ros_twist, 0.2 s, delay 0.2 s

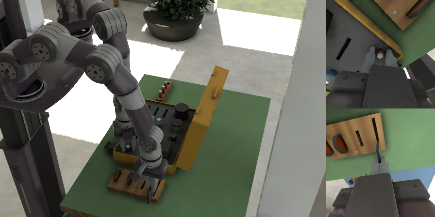R 486 -225 86, 0 -1 -100, 100 -5 0, 5. L 337 -49 62, 0 0 -100, -89 -46 0, 29. Base. Camera 773 -1083 1177, -21 74 -64, 96 28 0

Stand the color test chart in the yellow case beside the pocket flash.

right_twist: {linear: {x: -0.028, y: 0.060, z: 0.032}, angular: {x: 0.01, y: 0.00, z: 0.02}}
right_gripper: {position: 0.000}
left_twist: {linear: {x: -0.020, y: 0.060, z: 0.067}, angular: {x: 0.00, y: 0.00, z: 0.00}}
left_gripper: {position: 0.029}
cmd_vel: {linear: {x: 0.000, y: 0.000}, angular: {z: 0.00}}
